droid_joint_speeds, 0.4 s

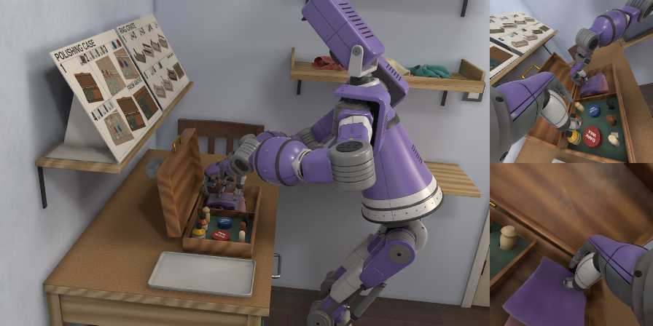R joints 61 5 -62 89 6 -74 49, 512 109 52, 9 3 -100, 95 29 10, 13, tips 15 27 124, 15 67 125, 6 44 73, -10 40 66. L joints 111 107 -104 128 111 -35 -41, 352 309 192, 15 -14 -98, -69 69 -21, 24, tips 15 -19 124, 15 -75 125, 6 -43 74, -10 -40 66. Torso joints 463. Base. Camera -147 1474 826, 34 -85 -39, -92 -39 5

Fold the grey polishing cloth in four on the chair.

[0.01, 0.02, 0.00, 0.10, -0.06, -0.04, 0.01, 0.83, 0.000, 0.000, 0.000, 0.000, 0.000, 0.000, 0.001, -0.002, 0.002, 0.000, 0.000, 0.000, 0.00, 0.00, 0.00, 0.00, 0.00, 0.00, 0.00, 0.74, 0.000, 0.000, 0.000, 0.000, 0.000, 0.000, 0.000, 0.000, 0.000, 0.000, 0.000, 0.000, 0.000, 0.000, 0.000, 0.000]
